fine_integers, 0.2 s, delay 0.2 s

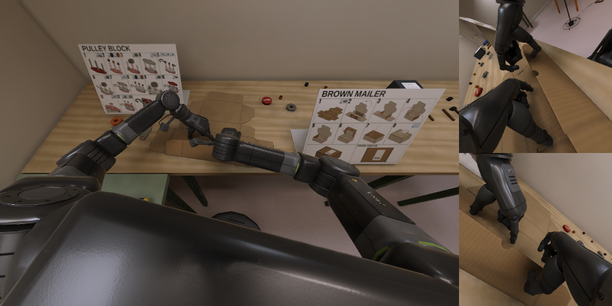R 404 113 41, 10 1 -99, 99 11 10, 28, tips 18 17 106, 16 77 107, 6 44 75, -10 40 66, -22 39 60. L 431 239 12, 1 0 -100, -4 100 0, 73, tips 16 13 123, 15 -107 123, 6 -44 74, -10 -40 66, -21 -39 59. Base. Head 14 59. Camera 56 17 596, 49 12 -86, 24 -97 0
40424,11320,4127,20431,22939,1161,2823,1765,1740,10635,1611,7744,10708,597,4383,7453,-981,3991,6640,-2167,3898,5995,43056,23890,1216,-692,31305,15,7320,1560,1286,12276,1494,-10681,12292,600,-4386,7415,-952,-4023,6591,-2121,-3916,5947,0,0,0,2376,10380

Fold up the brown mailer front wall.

38241,11114,5480,20414,22915,1176,2919,1580,1678,10622,1612,7758,10713,598,4383,7482,-985,3998,6670,-2152,3903,5998,42753,23913,129,-525,31402,-9,5846,1462,738,12425,1907,-9945,12571,602,-4387,7425,-957,-4022,6597,-2101,-3918,5956,-14,-10,2,2384,10365
